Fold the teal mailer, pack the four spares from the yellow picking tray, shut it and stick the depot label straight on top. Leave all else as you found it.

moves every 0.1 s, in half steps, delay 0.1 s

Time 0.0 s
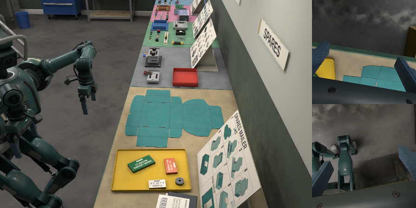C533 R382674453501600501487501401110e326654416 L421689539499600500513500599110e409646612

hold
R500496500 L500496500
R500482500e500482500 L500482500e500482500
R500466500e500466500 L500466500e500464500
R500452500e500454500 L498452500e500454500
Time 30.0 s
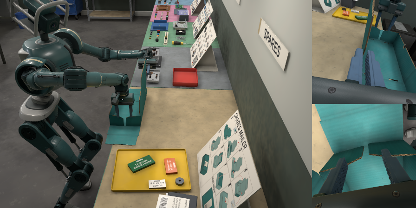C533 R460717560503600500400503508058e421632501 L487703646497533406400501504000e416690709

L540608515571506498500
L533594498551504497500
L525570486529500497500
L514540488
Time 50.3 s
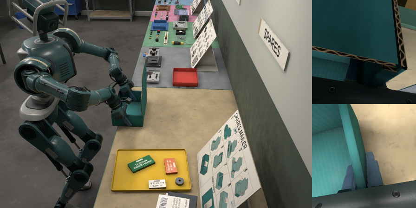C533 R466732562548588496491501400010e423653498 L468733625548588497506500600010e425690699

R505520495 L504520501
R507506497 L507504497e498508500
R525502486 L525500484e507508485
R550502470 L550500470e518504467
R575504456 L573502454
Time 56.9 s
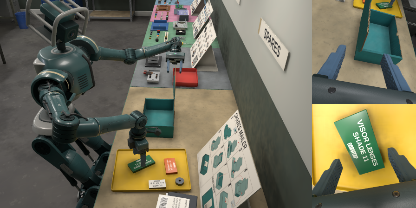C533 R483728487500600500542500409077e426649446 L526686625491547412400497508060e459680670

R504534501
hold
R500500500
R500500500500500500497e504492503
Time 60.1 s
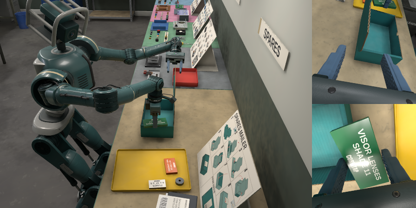C533 R500708540500600500501500400058e459638483 L526686625491547412400497508060e459680670

R521500634500506500500
R521502632500508500500
R520516627500506498500
R518538615502506498500
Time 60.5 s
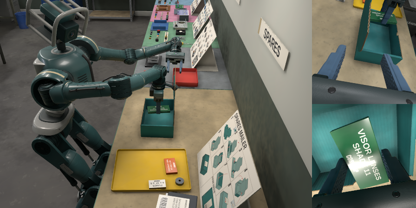C533 R504708565499600499496499400058e465640503 L526686625491547412400497508060e459680670

R513578573
R508610526
R504602501e501550514
R500570498500500498513
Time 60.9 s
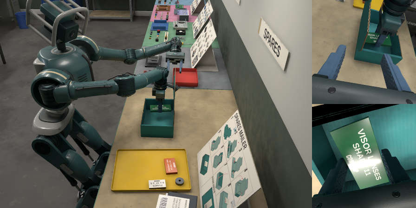C533 R507723582499600500494500400058e467651521 L526686625491547412400497508060e459680670

R500532498
R500510498
hold
hold
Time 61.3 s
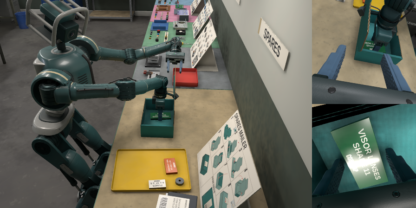C533 R507732582500600500493500400071e467655522 L526686625491547412400497508060e459680670

hold
R500454500
R501408496
R498382479500502500500
R492388454500506500508
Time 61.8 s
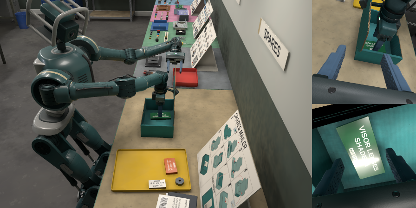C533 R507723582500600500493500400071e467650520 L526686625491547412400497508060e459680670

R486428410500514500500
R476474374500520502500
R473498355500524502500e469476366
R473502353500524502500
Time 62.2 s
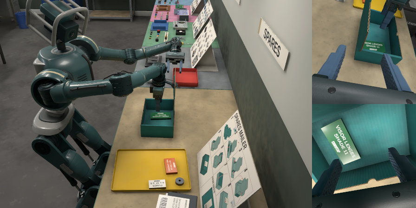C533 R504707564501600500484500401079e465639501 L526686625491547412400497508060e459680670

R473502357500524502500
R475504355498526502500
R485510355498536502500
R501514360500550502500e439504418
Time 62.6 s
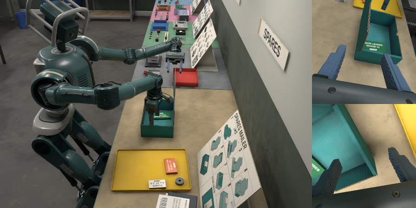C533 R498707533501600500466500406079e454636474 L526686625491547412400497508060e459680670

R530524375500570500500
R553532394498586500500
R564538404498594502500
R565536410498594500500
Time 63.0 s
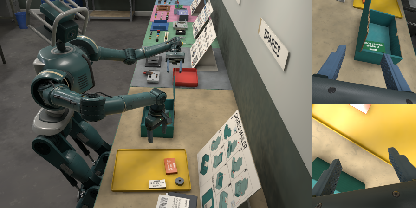C533 R504711506500600500425500434079e445639462 L526686625491547412400497508060e459680670

R554530424498580500500
R538522446500558500500
R521512471500532498500
R508504491
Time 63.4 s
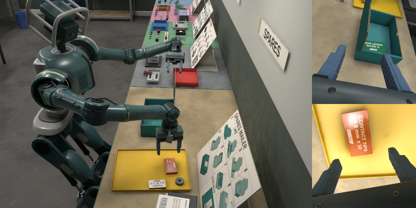C533 R515718488499600501401499490079e447645463 L526686625491547412400497508060e459680670

hold
hold
hold
R504532489500498500497
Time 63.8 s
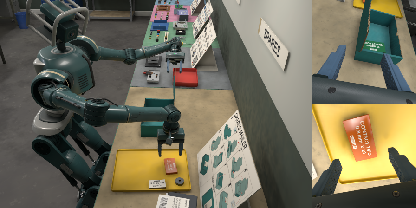C533 R516718488500600500400500491079e447645463 L526686625491547412400497508060e459680670

R506562477e509528506
R503570482e511528508
R501556494500498500497
R500530500
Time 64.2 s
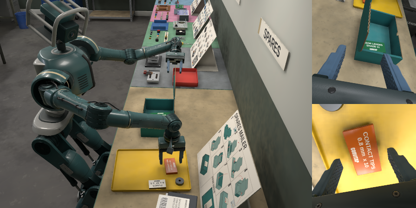C533 R517729485500600500400500491076e449649464 L526686625491547412400497508060e459680670

R500510498
hold
R500500500500500500497
hold
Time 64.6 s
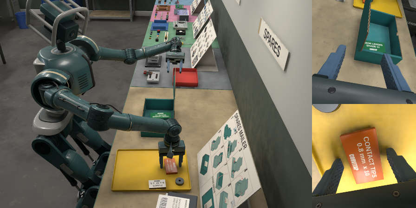C533 R517733484500600500401500490073e449651465 L526686625491547412400497508060e459680670

R500500500500500500497
hold
R500500500500500500497
hold
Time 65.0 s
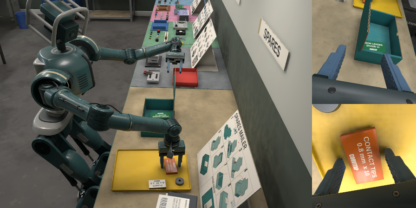C533 R517733484500600500401500490067e449651465 L526686625491547412400497508060e459680670

R500500500500500500497
hold
R500500500500500500497
hold
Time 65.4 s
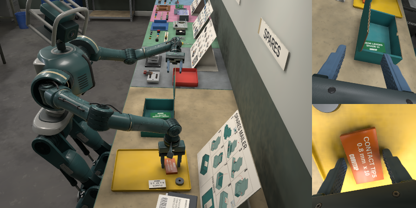C533 R517733484500600500401500490061e449651465 L526686625491547412400497508060e459680670

R500500500500500500497
hold
R500500500500500500497
hold
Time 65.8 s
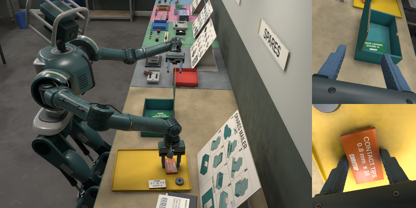C533 R517733484500600500401500490052e449651465 L526686625491547412400497508060e459680670

R500500500500500500497
hold
R500500500500500500497
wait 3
R500454502
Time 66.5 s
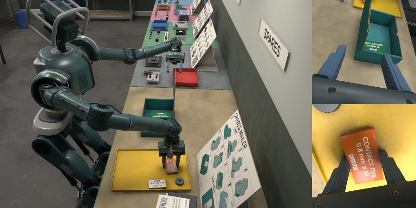C533 R517733484500600500401500490049e449651465 L526686625491547412400497508060e459680670

R495412507500494500500
R478402535500468500500
R456420567500438500500
R443444589500418500500
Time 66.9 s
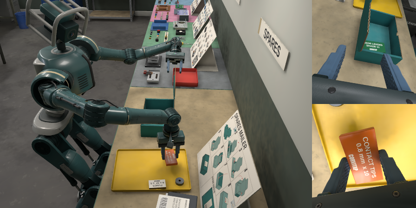C533 R513716490500600500403500474049e445642461 L526686625491547412400497508060e459680670

R435466602500410500500e497472504
R436480608500408500500e506474513
R443482614500410502500
R468486624500430502500
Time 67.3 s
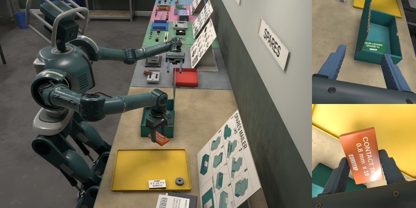C533 R500709512501600500441500420049e446637464 L526686625491547412400497508060e459680670

R496492635502452500500
R516498641502468500500
R523500642500474502500e561502614
R524500640500478500500e552504621
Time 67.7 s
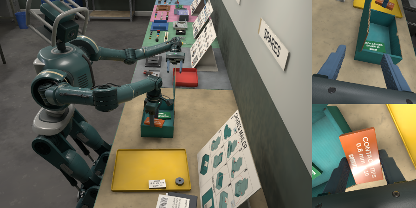C533 R500708541500600500472500404049e459637484 L526686625491547412400497508060e459680670

R525502643502478500500e542512627
R526504639502478500500
R526516630500480498500
R520562595500486498500
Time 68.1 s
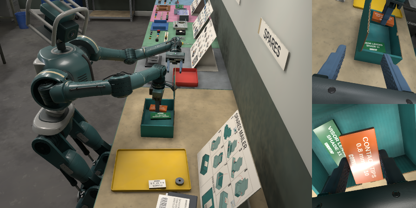C533 R504708568499600500487500401049e465639505 L526686625491547412400497508060e459680670

R511602551
R507600518502498498500
R504570503502500498513
R502536498500500498500
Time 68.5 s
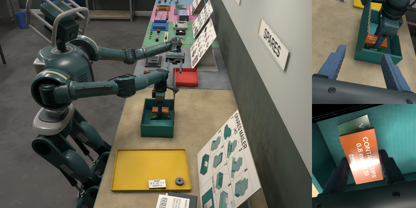C533 R507725582500600500494500400049e467651521 L526686625491547412400497508060e459680670

hold
hold
R500500498
hold
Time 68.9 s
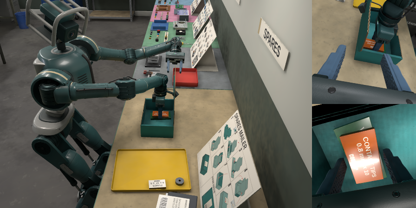C533 R507729582500600500494500400062e467654522 L526686625491547412400497508060e459680670

hold
R500456498
R499410494
R495392471500506500500
R488406441500510502535
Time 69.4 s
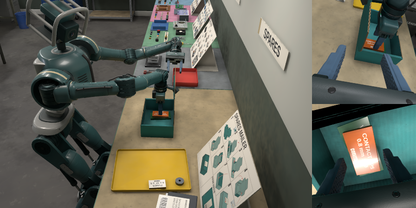C533 R507720581501600500494500400062e467649520 L526686625491547412400497508060e459680670

R483444402500516502500e487452400
R476480372500520500500e477464376
R472500359500524500500e467480368
R473502357500524502500e457488375
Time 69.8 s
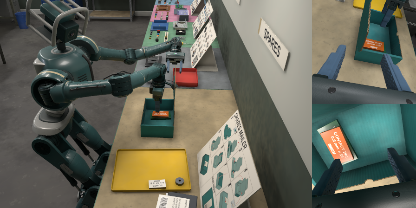C533 R502707558501600500481500402085e462637492 L526686625491547412400497508060e459680670

R474502359500522502500e448492383
R474504359500524502500e438498390
R479506356500530502500e433504399
R485510357498540502500e431508410
